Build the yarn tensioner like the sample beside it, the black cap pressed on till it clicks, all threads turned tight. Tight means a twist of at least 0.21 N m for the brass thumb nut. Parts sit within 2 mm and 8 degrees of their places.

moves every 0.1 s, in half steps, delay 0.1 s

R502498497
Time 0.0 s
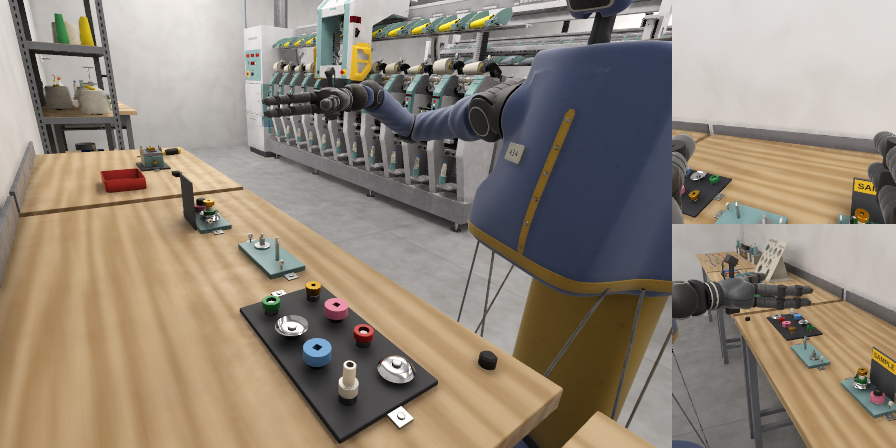C521 R474517488442507419420510559152t500408677i515590678m485590678e581543645

hold
hold
R503496500
hold
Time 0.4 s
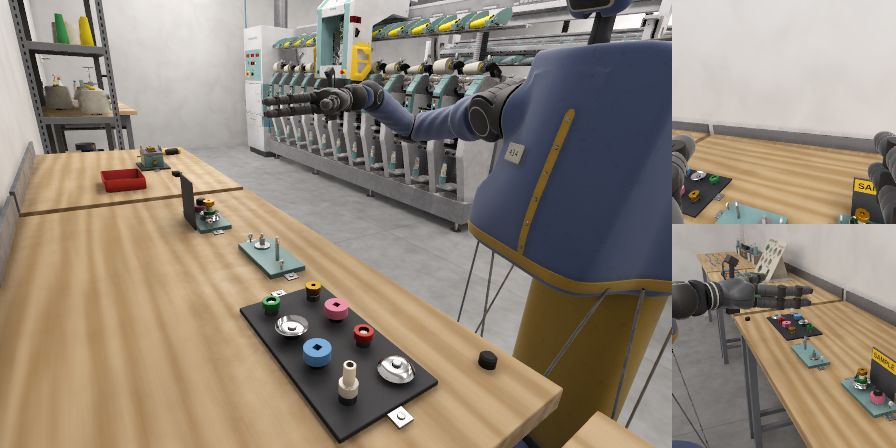C521 R474517488442507419420510559152t500408677i515590678m485590678e581543645

hold
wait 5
Re505530496
Re500542490
Re500542490
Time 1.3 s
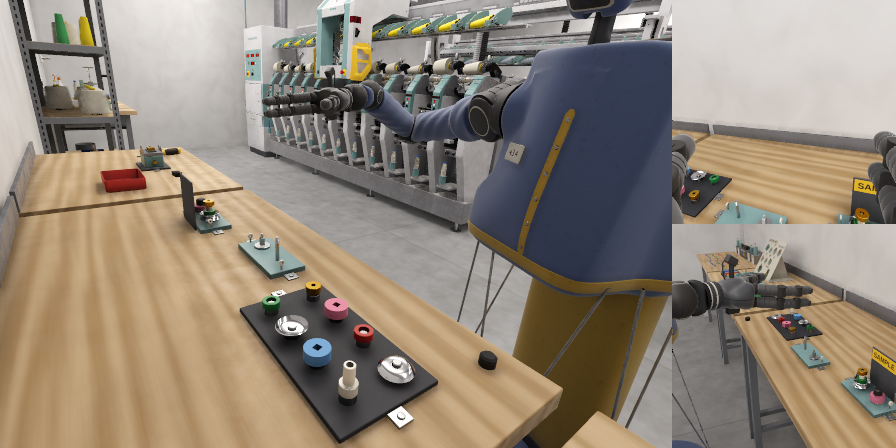C521 R474517488442507419420510559152t500408677i515590678m485590678e581545645

Re500540490
Re500542490
Re497544485
Re498546486
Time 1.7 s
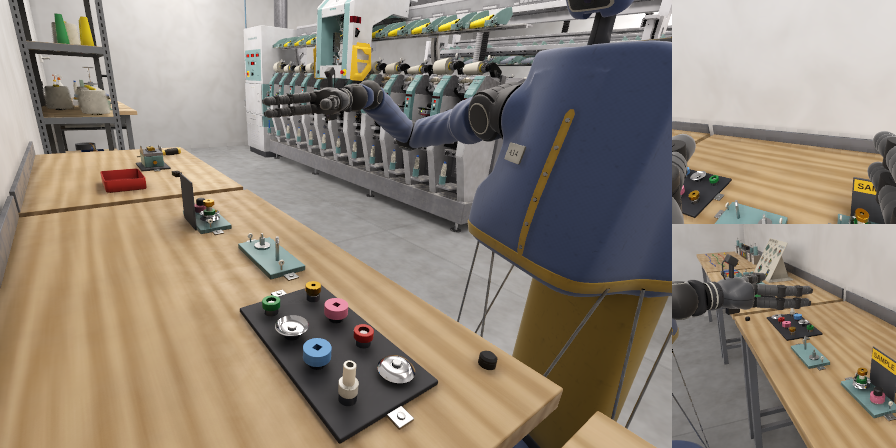C521 R474517488442507419420510559152t500408677i515590678m485590678e579553642

Re497546485
Re495546484
Re495546484
Re493546479
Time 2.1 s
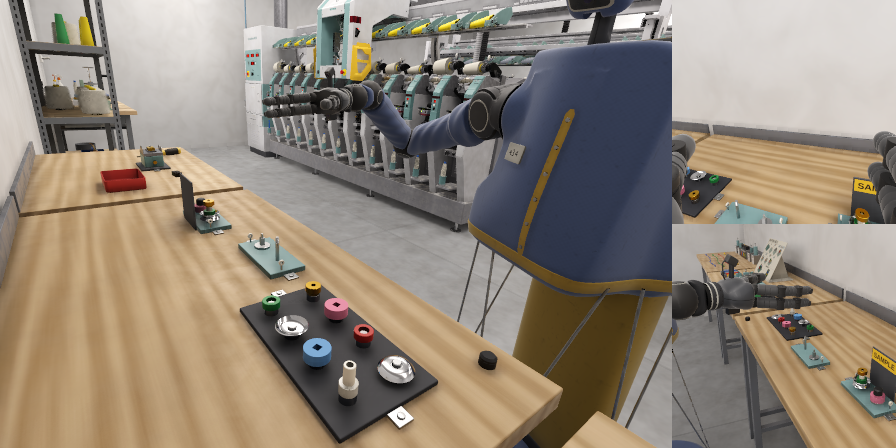C521 R474517488442507419420510559152t500408677i515590678m485590678e576560639

Re493548479
Re493546479
R502498497t500503500i500497500m500497500e493548479
R494504501492500491500t500511500i500489500m500489500e495560471
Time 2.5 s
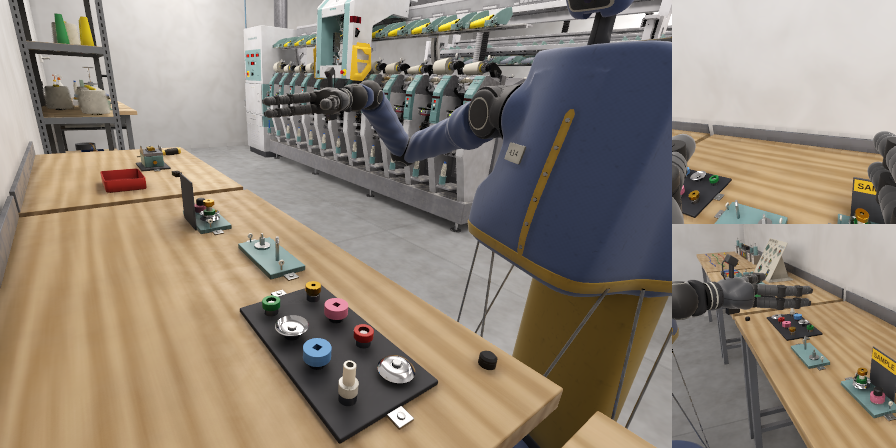C521 R474517488442506419420510559152t500408677i515590678m485590678e573569635

R484512505482500478500t500512500i500489500m500489500e502562471
R473522499473498466500t500510499i500490499m500490499e504550475
R467530490466494456500t500508499i500490499m500490499e500544477
R471530469464490452500t500506500i500489500m500489500e485540473
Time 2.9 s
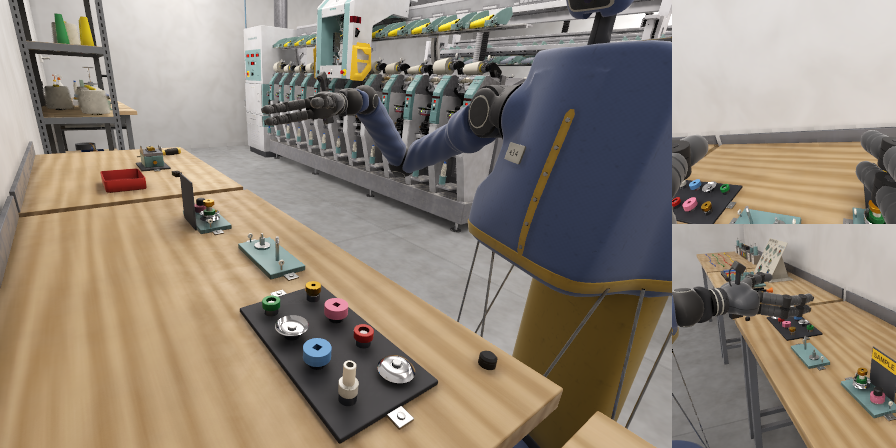C521 R470521489444504417423535554131t500422677i515576678m485576678e572579630

R475528448464486452500t500506500i500488500m500488500
R484520426467480454500t500506500i500488500m500488500e452518470
R491514414472478458500t500507500i500488500m500488500e444484487
R498508415478478463500t500508500i500488500m500488500e440478486
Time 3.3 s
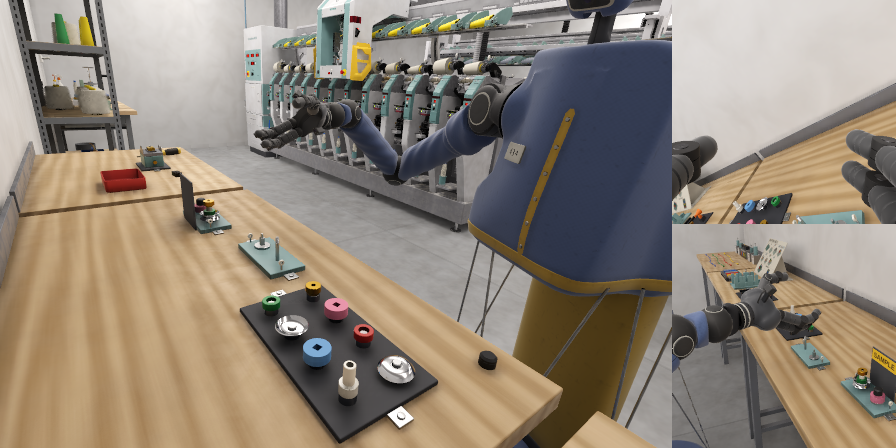C521 R464527476456499410438573530108t500430677i515561678m485561678e561582624

R504502420485480468500t500509500i500488500m500488500e439504468
R507498422488480473500t500509500i500488496m500488496
R511494420490480474500t500509500i500488491m500488491
R516492411492478474500t500509500i500487483m500487483
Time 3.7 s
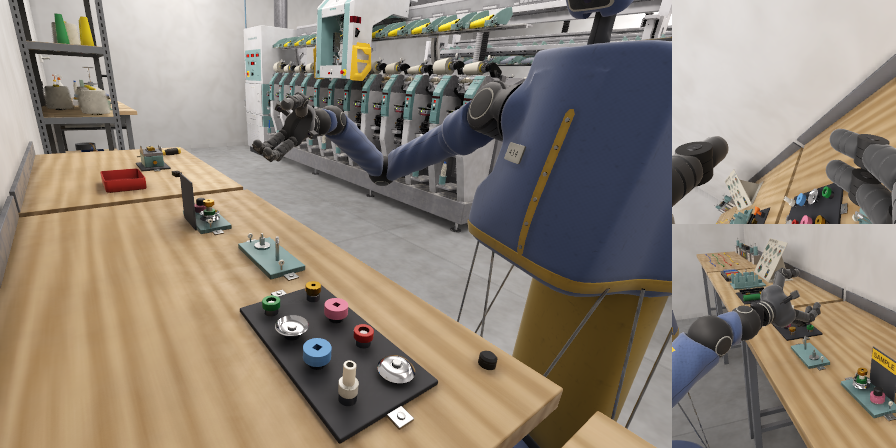C521 R464528458470497405455589511082t500441677i515546676m485546676e545586613

R522490403492476474500t500509500i500488486m500488486
R530486394497472472500t500511493i500491492m500491492
R539484385499470472500t500512489i500497498m500497498
R547482382504470472500t500512485i500497500m500497500
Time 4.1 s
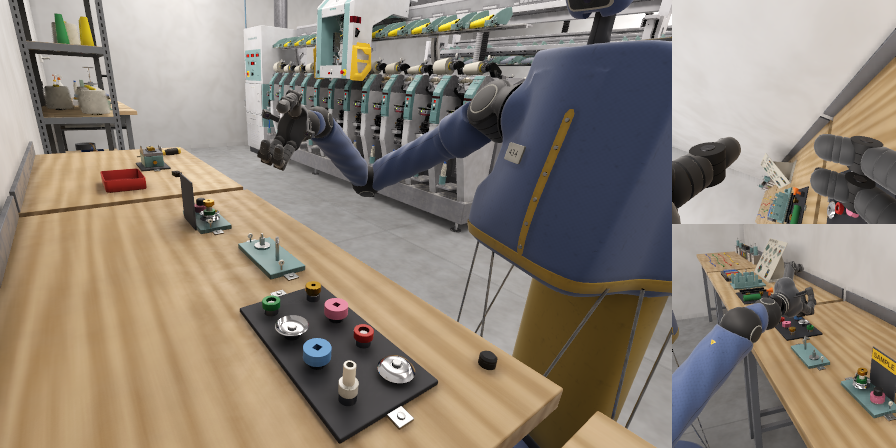C521 R469526438486496401471596500058t500452675i515532661m485532661e531590599

R554482382508470473500t500512488i500498500m500498500e409500389
R557482387511470476500t500508495
R563484390514470478500t500502503i500494498m500494498
R568488393519472479500t500496502i500499500m500499500
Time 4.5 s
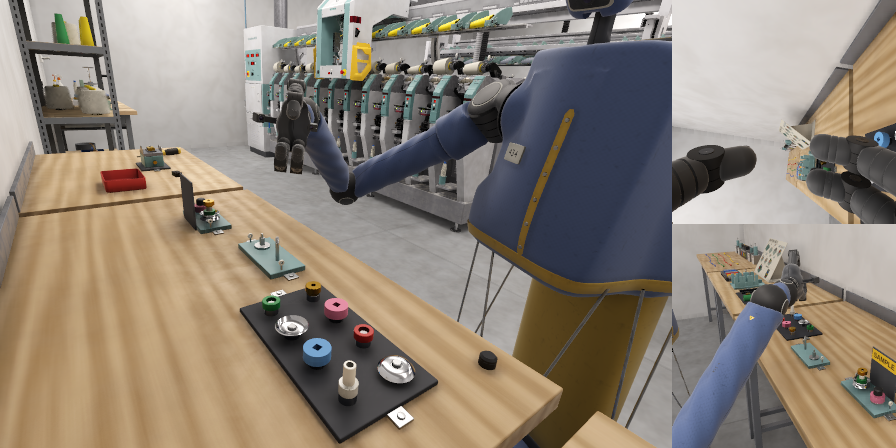C521 R481523409512501401495600501039t500468660i515529660m485529660e505589568

R574492395523472480500t500500497i500501500m500501500
R580496397528474481500t500502496
R582500401532476485500
R585510407538478487500t500503499
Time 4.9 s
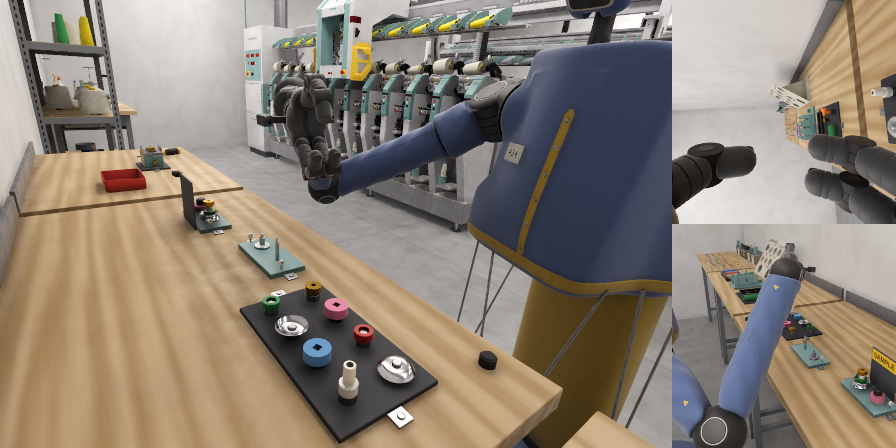C521 R498523386533515407509598519039t500467659i515529660m485529660e488578542

R588518409543478488500t500502500e442420373
R588530416550482491500e447408370
R582540427558488494500e454394370
R570548443562496498500
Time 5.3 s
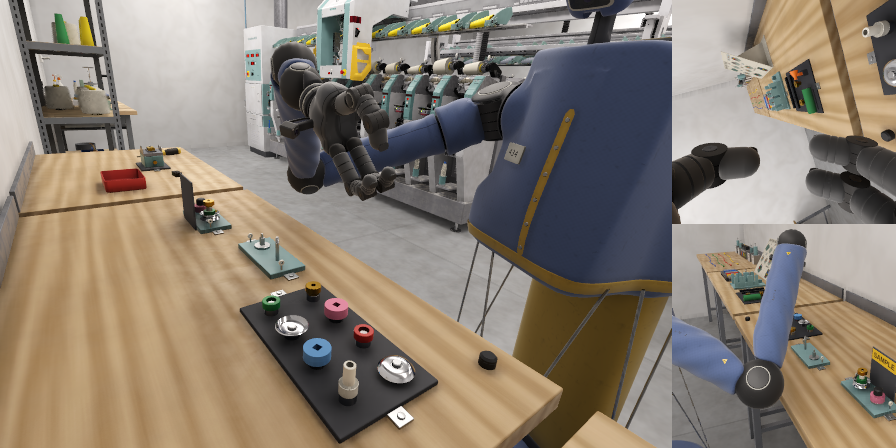C521 R517529366549541423513584552037t500469659i515529660m485529660e477558514

R554556456565502505500
R531556473559508508500
R511550489553512511500e489392436
R498546499549516512500e490372454
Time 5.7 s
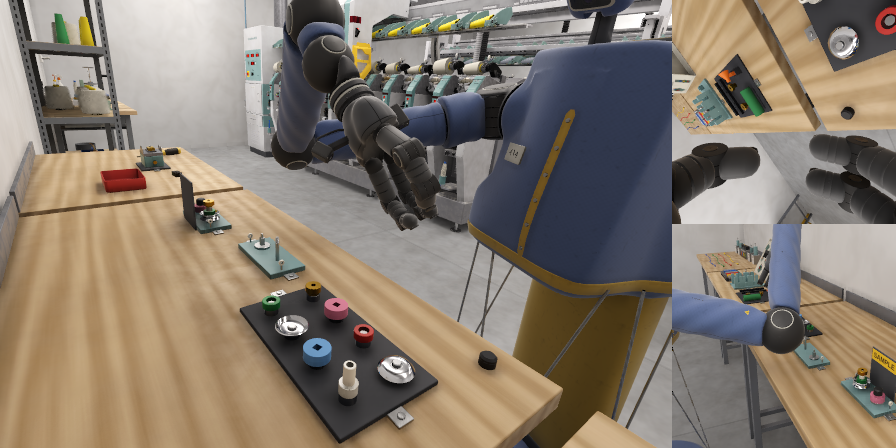C521 R526543359547571447514553584037t500470659i515529660m485529660e472534493

R485544506546520516500
R473542512545522517500e502348478
R461538518542526520500e510340480
R449532526542532525500e520346478
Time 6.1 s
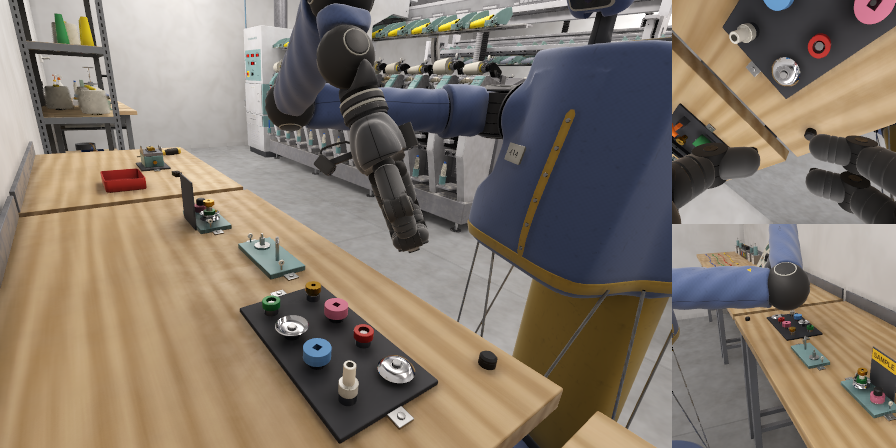C521 R521554361532590469524523594037t500470659i515529660m485529660e472502487

R440530535539534525500e528358477
R432526538536534525500e534370476
R435526535529532525500e537388473
R447530529523528523500e536404477
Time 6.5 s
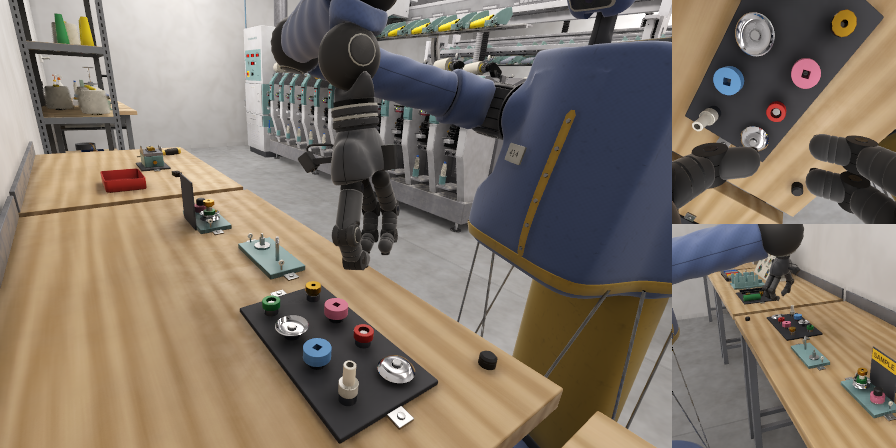C521 R507561370511599491546503589037t500470659i515529660m485529660e479474483

R463532522515520517500e530426481
R480532512508510509500e523450487
R495526504504504505500e513472493
R502512501e505490496
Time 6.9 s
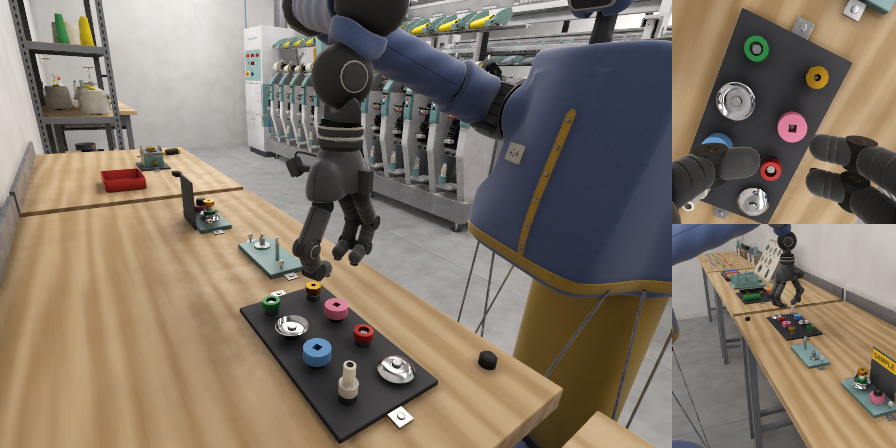C521 R499569374501600500557499582037t500470659i515529660m485529660e485462479

hold
hold
hold
hold
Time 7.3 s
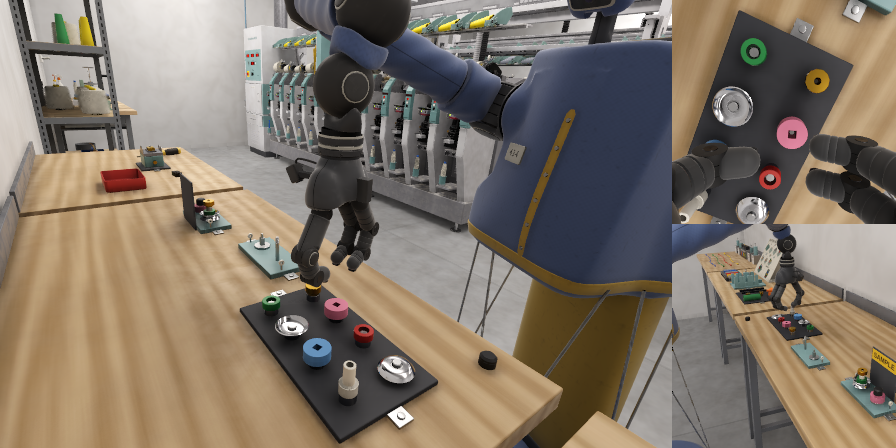C521 R499569375500600500557500582037t500470659i515529660m485529660e485461479

hold
R505498496
R505496496
hold
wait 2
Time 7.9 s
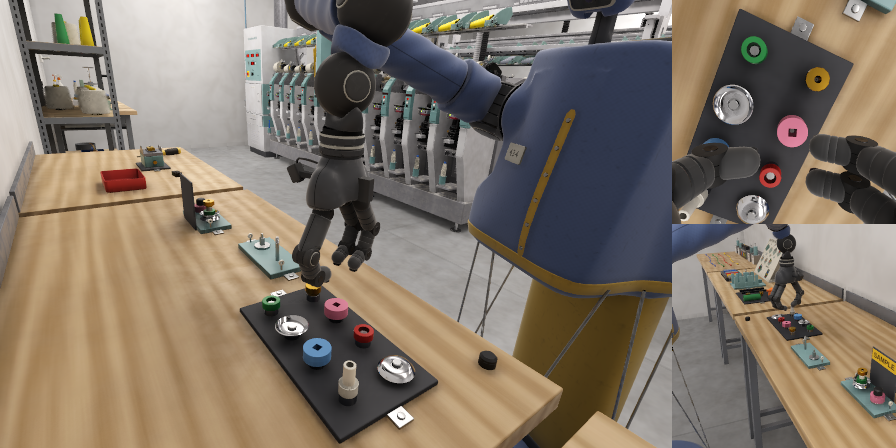C521 R499569374500600500557500582037t500470659i515529660m485529660e485461479

R506512505e502492504
R508526509498500499500e509478505
R508540509e514472498
R506548505e506492492
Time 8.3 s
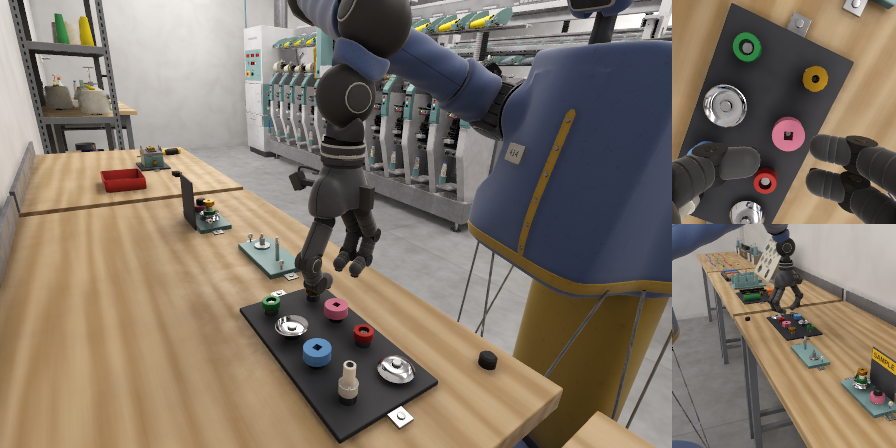C521 R500575376500600500557500582037t500470659i515529660m485529660e487456479

R504552501e495518491
R500548500
R500532500
R503516500
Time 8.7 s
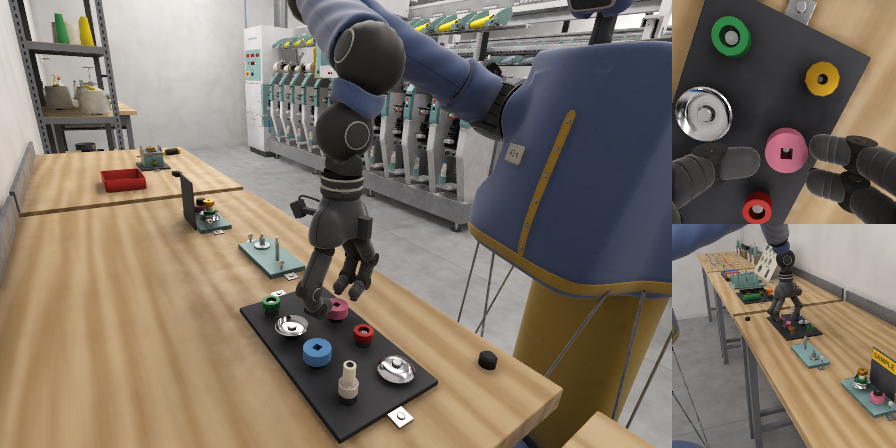C521 R500585376500600500557500582037t500470659i515529660m485529660e486460477

R504504498
hold
hold
hold
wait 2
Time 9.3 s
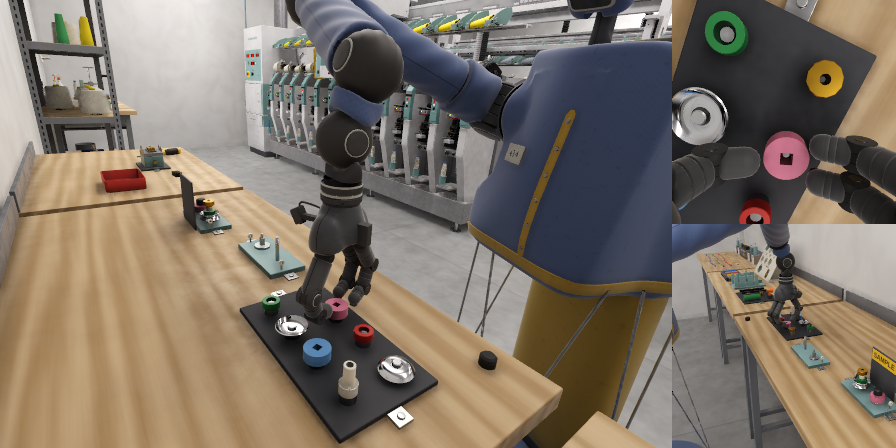C521 R500586376500600500557500582037t500470659i515529660m485529660e485461477

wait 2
R502498501t500505500i500495500m500495500
hold
R501498498i500495500m500495500
Rt500499500i500495500m500495500
Rt500501499i500498499m500498499
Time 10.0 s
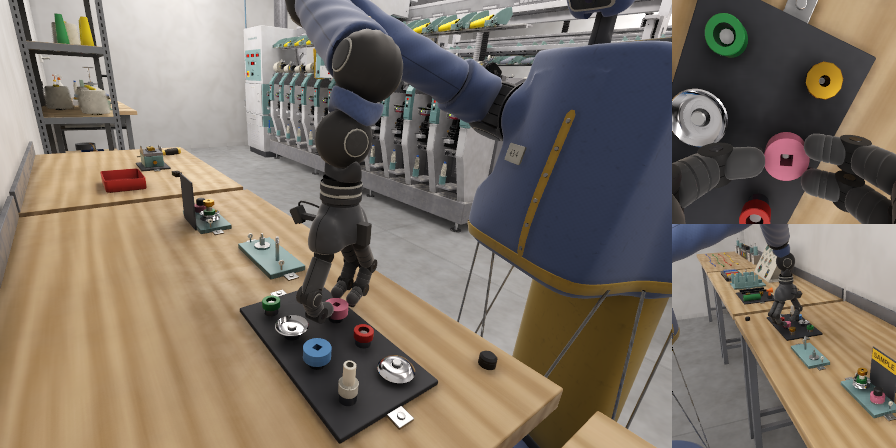C521 R500586376500600500557500582029t500473659i515524660m485524660e485461477

Rt500508496i500494497m500493497
Rt500515492i500489494m500489494
Rt500516492i500487494m500487494
R503488500t500517492i500485494m500486494
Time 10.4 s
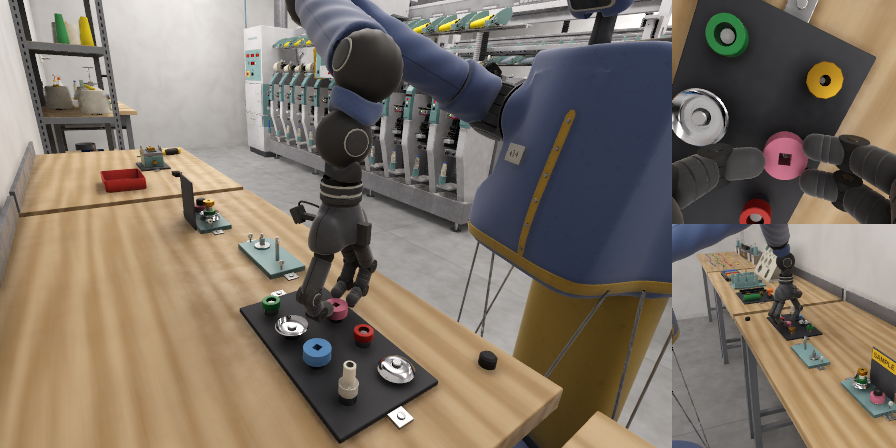C521 R500586376500600500557500582027t500474658i515524660m485524660e485461477

R503470500
R499452504500502500500i500485493m500485493
R493438515500504500500t500517491
R476440537500506500500
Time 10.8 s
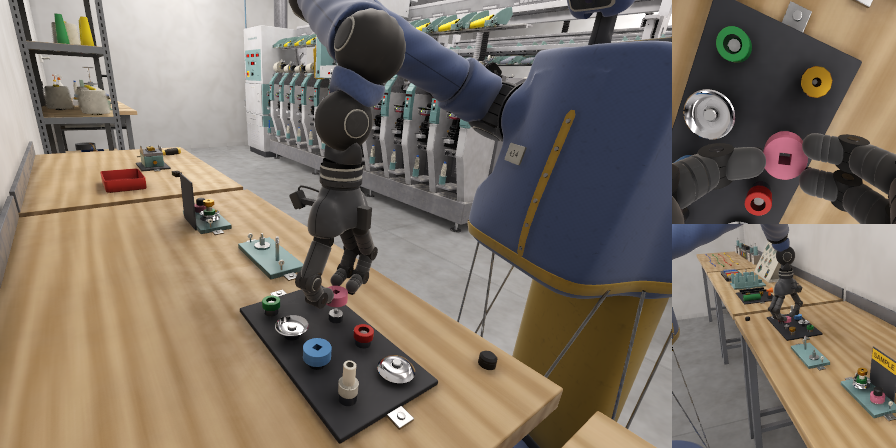C521 R499577378500600499558501581027t500474659i515524661m485524660e487456481

R457454565502510501500e497474572
R446472585503514500500e494482586
R444484591501514498500e490494594
R442490591500516500500
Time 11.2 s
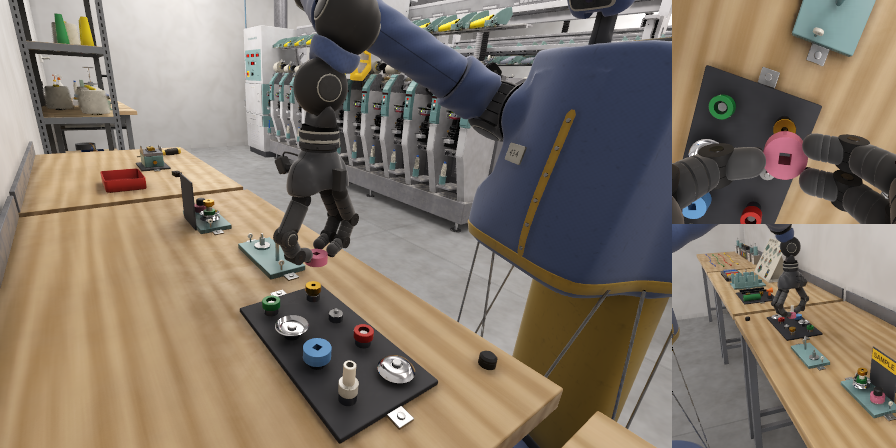C521 R490570393500600499565500576027t500474659i515524661m485524660e486452495

R442494591502516501500
R443494590502516501500
R442496591502516501500e500506584
R443500593503516500500e503506584
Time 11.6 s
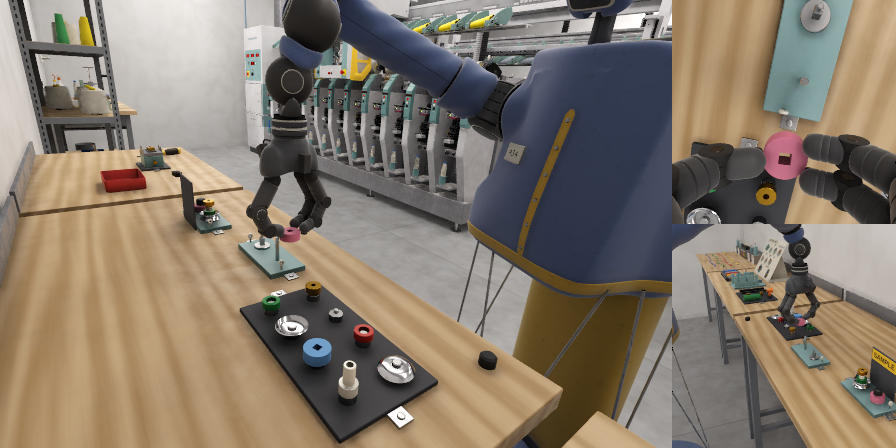C521 R475569416500600499575501567027t500474659i515524661m485524660e485453521

R443500593503516500500e504510579
R445506587502512501500e503514574
R450512577502510501500e504518566
R463522557502508501500e500520546
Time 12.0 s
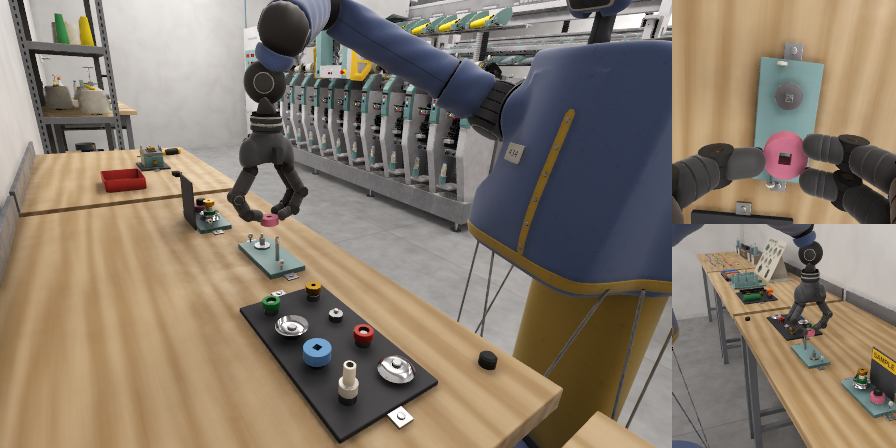C521 R462571436500600500581500559027t500474659i515524661m485524660e487455538

R482530526
R495526506
hold
R503500500
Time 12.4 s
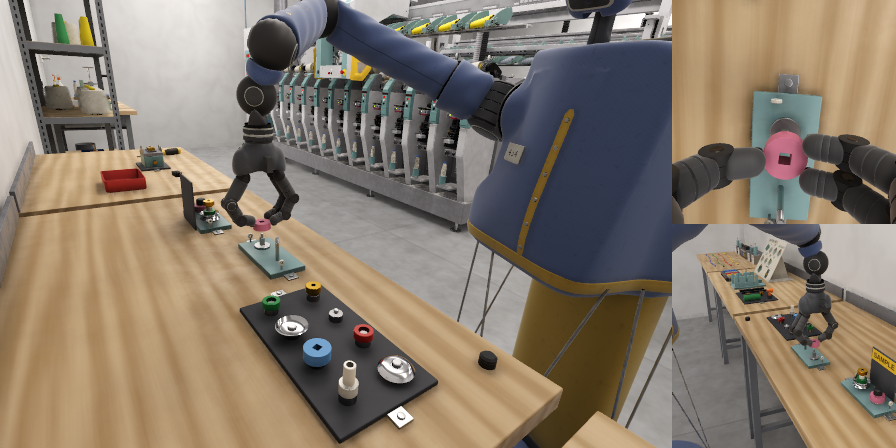C521 R459576440500600500582500558027t500474659i515524661m485524660e486458541

hold
hold
R504500498
R503504500
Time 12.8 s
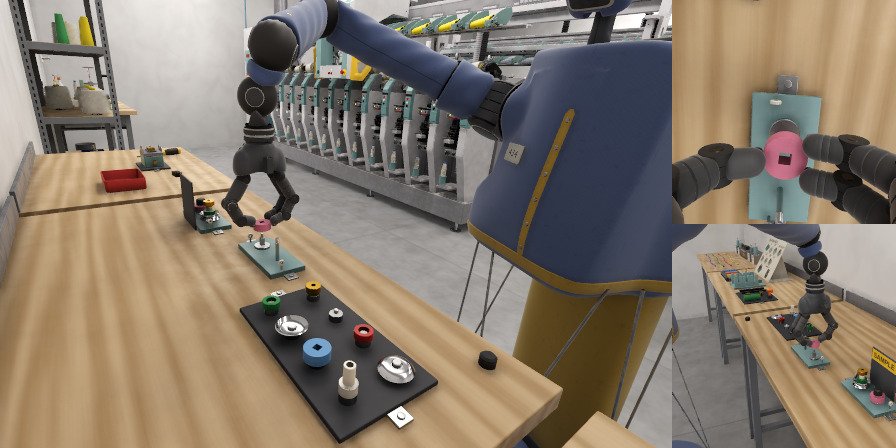C521 R459576441500600500582500557027t500474659i515524661m485524660e486458541

R503508500500498503500
R503508500500496503500
R502508501500496500500
R500508500500496500500
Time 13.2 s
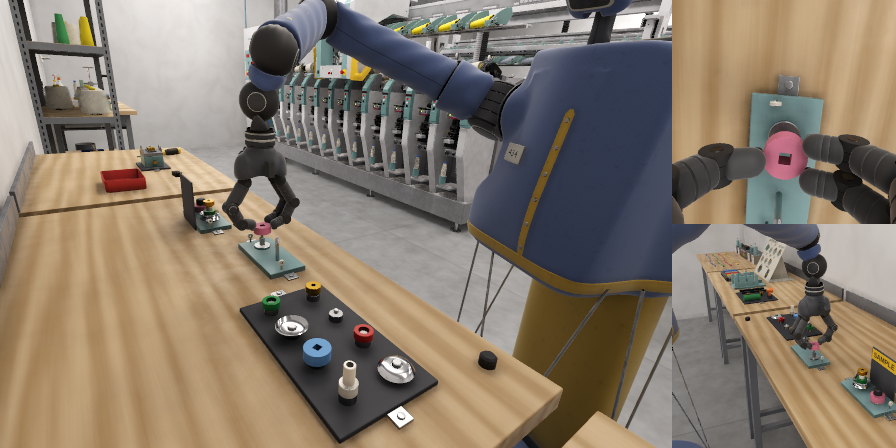C521 R460579441499600500581501559027t500474659i515524661m485524660e486459541

R500508500
R503508500499498502500
R503508500
R503508500500498500500
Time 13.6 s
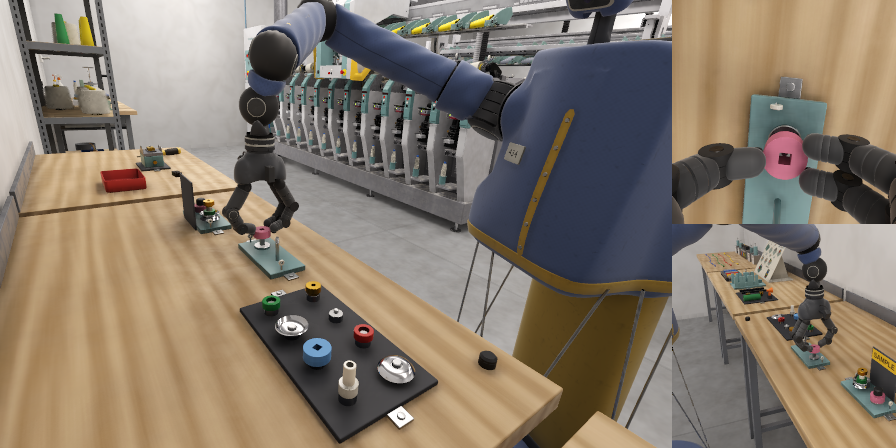C521 R459581441499600500579501561027t500474659i515524661m485524660e485461541

R504508498
R504508498
R503510500
R503510500
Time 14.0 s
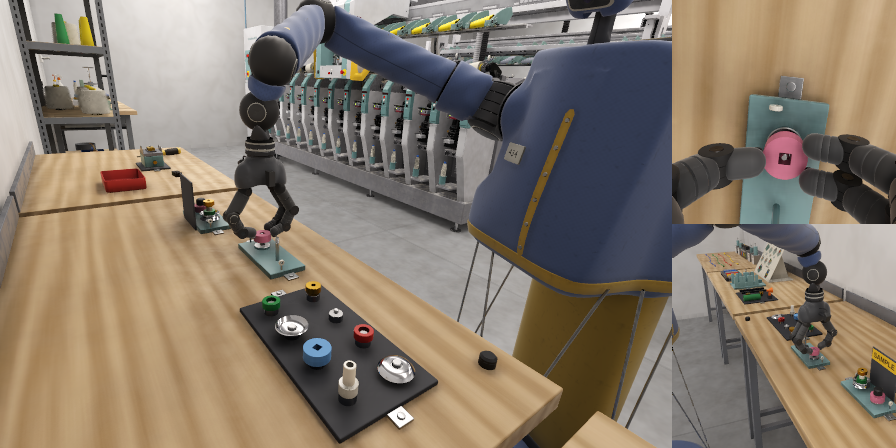C521 R459584441499600500579501561027t500474659i515524661m485523660e484463541

R503508500
R503508500
R503506500
hold
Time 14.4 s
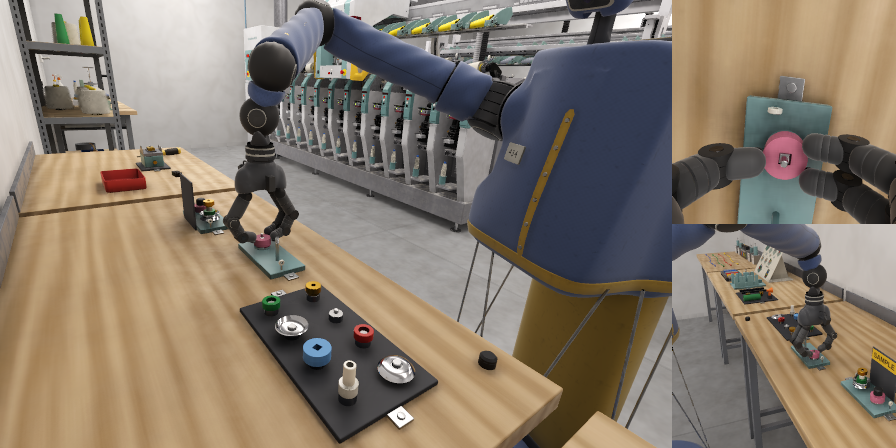C521 R459586441499600500579501561027t500474659i515524661m485523660e484464541

hold
R504496498t500513494i500488494m500489495
R504494498t500504498i500496498m500496498
R503492500t500499500i500501500m500501500
R503488500t500498500i500503500m500503500
R502472497t500496500i500504500m500504500
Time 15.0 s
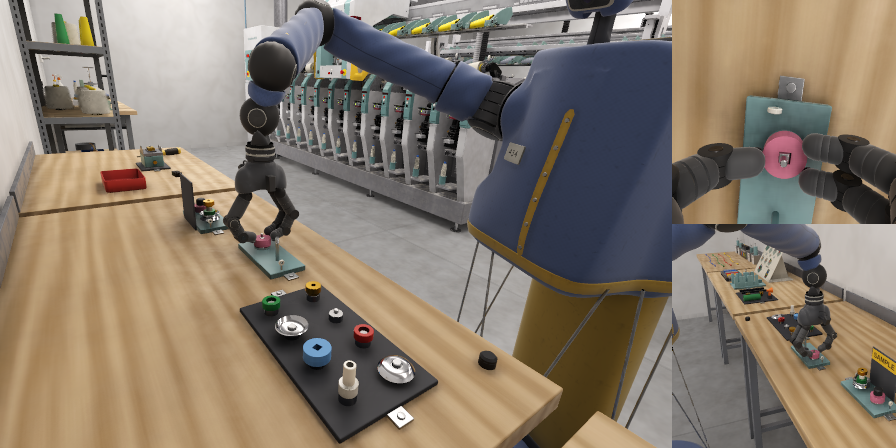C521 R459585441499600500579501561029t500473659i515524661m485524660e484463541

R508456493t500497500i500504500m500504500e511474496
R526446477
R549446457i500501500
R567458440t500501500
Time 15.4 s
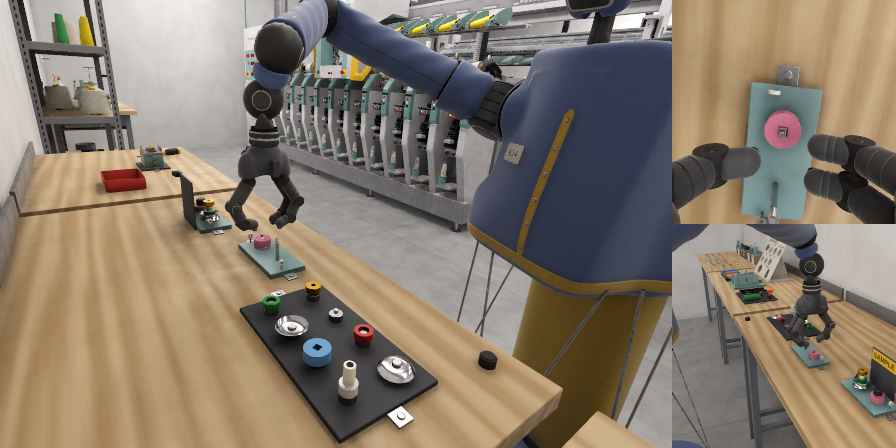C521 R465575436498600500579501561035t500470659i515528661m485528660e486457538

R578474432t500501500
R582484427e496486434
R583488426e498486430
R585492427
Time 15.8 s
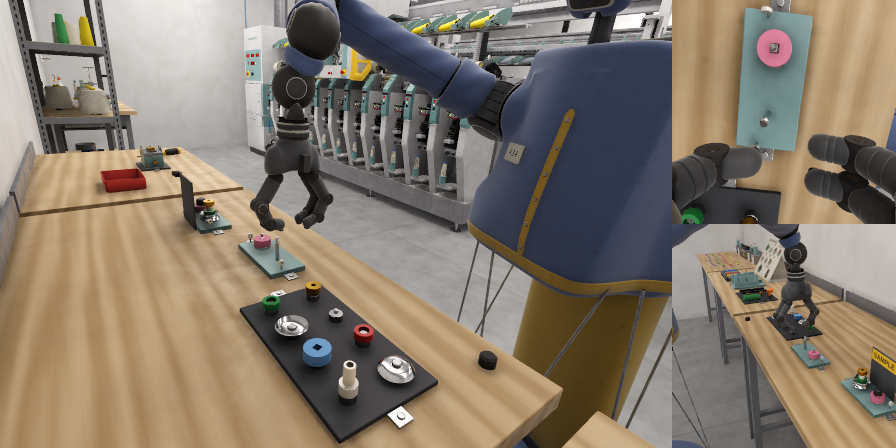C521 R480571423498600500579501561034t500471659i515528661m485528660e486453528

R585494427
R582494427
R582496427e503496421
R584496428
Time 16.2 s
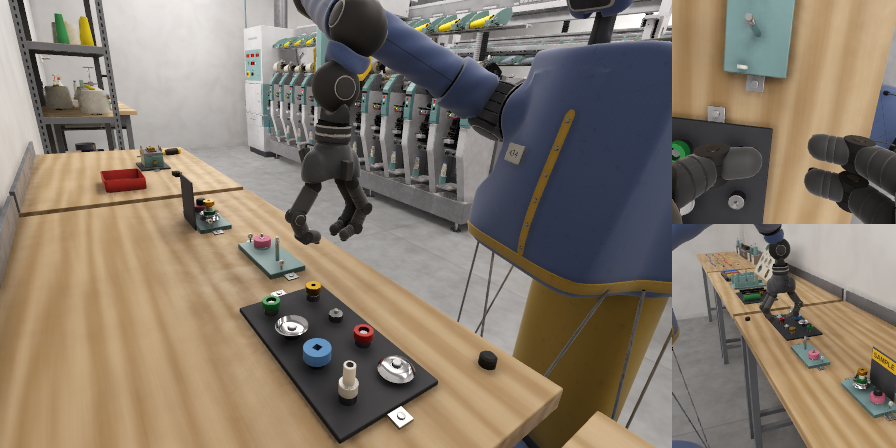C521 R500570404498600500579501561034t500471659i515528661m485528660e486451506

R585496427
R583498426500502497500
R585500427e513502411
R585500427
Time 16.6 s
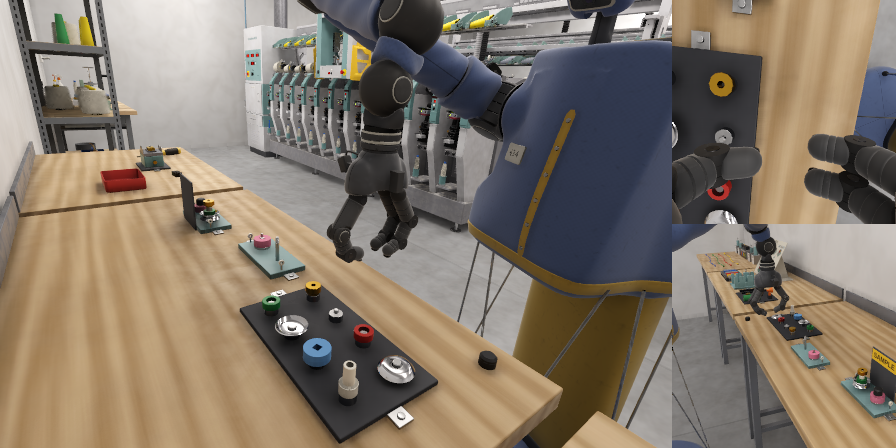C521 R519570388499600501580500560034t500471659i515528661m485528660e489450486

R582500427
R584502428
R584502428
R585506427e534506410
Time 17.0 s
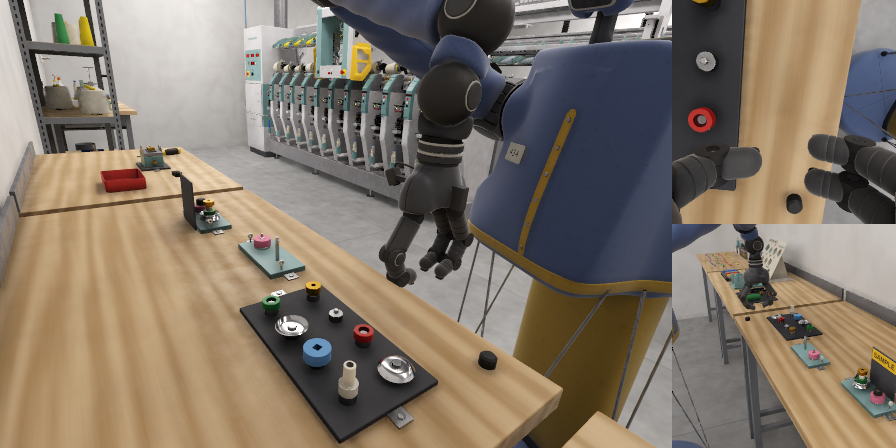C521 R537571371500600501580500560034t500471659i515528661m485528660e494451465

R582508427
R574516434
R563524445
R537532468
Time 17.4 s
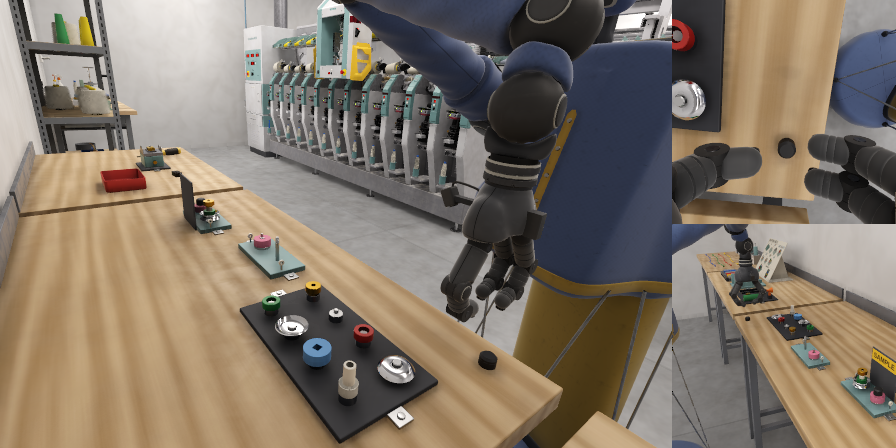C521 R553574357500600501580500560034t500471659i515528661m485528660e502454446

R516534489
R504520501
R502504501
hold
